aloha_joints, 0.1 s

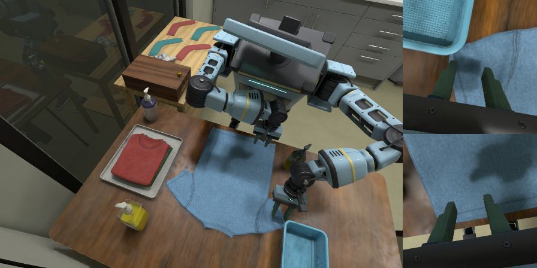R joints 132 0 -96 111 -87 82 -76, 338 74 86, 5 0 -100, 13 -99 0, 40. L joints 140 42 -124 106 65 -57 82, 603 239 41, 47 5 -88, 13 -99 1, 37. Torso joints 309. Base. Camera 924 11 871, -53 -22 -82, -43 90 4
[2.438, 0.730, -2.161, 1.858, 1.133, -0.992, 1.438, 0.34, 2.296, -0.005, -1.675, 1.946, -1.519, 1.437, -1.326, 0.36, 0.309, 0.000, 0.000, 0.000]

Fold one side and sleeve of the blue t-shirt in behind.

[2.435, 0.731, -2.163, 1.858, 1.130, -0.990, 1.440, 0.34, 2.225, -0.035, -1.635, 1.932, -1.557, 1.502, -1.303, 0.36, 0.310, 0.000, 0.000, 0.000]
